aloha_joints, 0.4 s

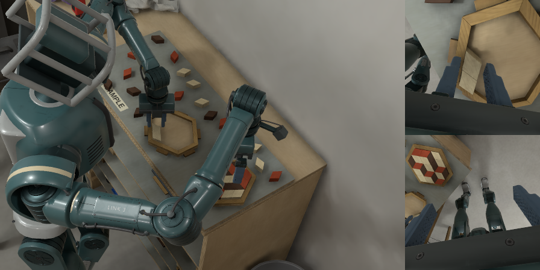R joints 104 19 -75 80 -80 111 -115, 476 -69 396, 0 0 -100, 0 -100 0, 110. L joints 20 81 -54 136 -121 74 -28, 257 309 60, 0 1 -100, 99 10 0, 34. Torso joints 502. Base. Camera 319 -927 1527, 5 63 -77, 100 3 8
[0.355, 1.419, -0.947, 2.372, -2.119, 1.295, -0.488, 0.31, 1.811, 0.336, -1.312, 1.402, -1.391, 1.937, -2.012, 1.00, 0.502, 0.000, 0.000, 0.000]

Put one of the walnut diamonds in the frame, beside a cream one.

[0.302, 1.716, -1.031, 2.427, -2.081, 1.014, -0.746, 0.31, 1.810, 0.337, -1.312, 1.402, -1.391, 1.937, -2.012, 1.00, 0.503, 0.000, 0.000, 0.000]
